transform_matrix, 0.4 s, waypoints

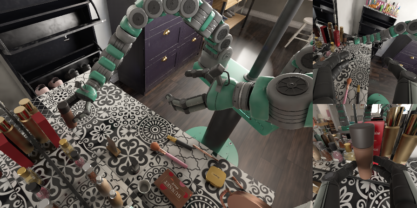R 894 -128 114, 77 57 -29, 59 -81 0, 32, tips 0 -25 146, 12 24 147, -12 24 146. L 577 137 362, 37 -85 -39, -85 -48 23, 83, tips 0 54 146, 12 -46 147, -12 -46 147. Camera 816 410 676, -35 -58 -73, -88 48 4
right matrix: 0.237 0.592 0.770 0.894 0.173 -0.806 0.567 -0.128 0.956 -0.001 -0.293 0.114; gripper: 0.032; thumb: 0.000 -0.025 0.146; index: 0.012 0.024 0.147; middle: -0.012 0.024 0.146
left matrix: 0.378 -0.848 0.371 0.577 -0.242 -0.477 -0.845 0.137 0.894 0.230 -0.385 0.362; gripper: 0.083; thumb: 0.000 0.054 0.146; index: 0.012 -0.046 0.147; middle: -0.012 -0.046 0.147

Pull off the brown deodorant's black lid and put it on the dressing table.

right matrix: 0.215 0.684 0.697 0.862 0.202 -0.729 0.654 -0.136 0.956 0.001 -0.295 0.129; gripper: 0.018; thumb: 0.000 -0.012 0.142; index: 0.012 0.014 0.144; middle: -0.012 0.014 0.144
left matrix: 0.383 -0.867 0.318 0.647 -0.422 -0.471 -0.775 0.060 0.821 0.163 -0.547 0.351; gripper: 0.065; thumb: 0.000 0.044 0.146; index: 0.012 -0.039 0.147; middle: -0.012 -0.039 0.147
